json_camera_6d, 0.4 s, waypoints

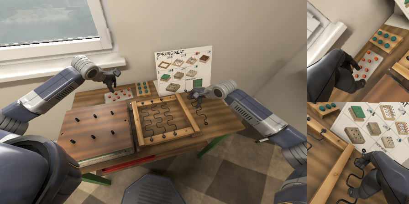R 248 -1 684, 0 64 77, -25 -74 62, 59, tips 15 9 125, 24 83 126, 6 83 125, -10 42 58, -22 41 52. L -227 -79 641, 0 64 77, -6 76 -64, 14, tips 15 -26 124, 15 -67 125, 6 -44 75, -10 -40 66, -21 -39 59. Base. Head 11 50. Camera 611, 0 -64 -77
{"right": {"position": [0.248, -0.001, 0.684], "rotation": [-0.969, 0.192, -0.158, -0.249, -0.743, 0.621], "gripper": 0.059, "thumb": [0.015, 0.009, 0.125], "index": [0.024, 0.083, 0.126], "middle": [0.006, 0.083, 0.125], "ring": [-0.010, 0.042, 0.058], "little": [-0.022, 0.041, 0.052]}, "left": {"position": [-0.227, -0.079, 0.641], "rotation": [0.998, 0.042, -0.038, -0.056, 0.765, -0.642], "gripper": 0.014, "thumb": [0.015, -0.026, 0.124], "index": [0.015, -0.067, 0.125], "middle": [0.006, -0.044, 0.075], "ring": [-0.010, -0.040, 0.066], "little": [-0.021, -0.039, 0.059]}, "base": [0.000, 0.000, 0.000], "head": [0.196, 0.870]}

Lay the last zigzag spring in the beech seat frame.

{"right": {"position": [0.164, 0.017, 0.676], "rotation": [-0.969, 0.191, -0.160, -0.249, -0.742, 0.623], "gripper": 0.045, "thumb": [0.015, 0.015, 0.125], "index": [0.024, 0.080, 0.126], "middle": [0.006, 0.078, 0.125], "ring": [-0.011, 0.042, 0.058], "little": [-0.021, 0.041, 0.053]}, "left": {"position": [-0.227, -0.078, 0.641], "rotation": [0.998, 0.042, -0.038, -0.056, 0.764, -0.642], "gripper": 0.015, "thumb": [0.015, -0.026, 0.125], "index": [0.015, -0.067, 0.125], "middle": [0.006, -0.044, 0.075], "ring": [-0.010, -0.040, 0.067], "little": [-0.021, -0.039, 0.059]}, "base": [0.000, 0.000, 0.000], "head": [0.195, 0.870]}
